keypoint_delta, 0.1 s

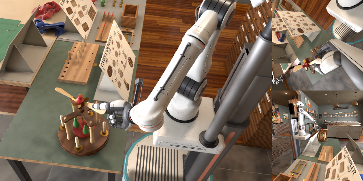R -81 789 618, -91 31 28, 41 76 50, 24, tips 21 44 176, 34 89 178, 9 89 177, -14 57 94, -30 56 85. Base. Camera 1059, 6 74 67, 100 -9 0

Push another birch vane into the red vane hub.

R528489490500497502504505505t500500500i499500500m500500500r500500500l500500499 B500500500
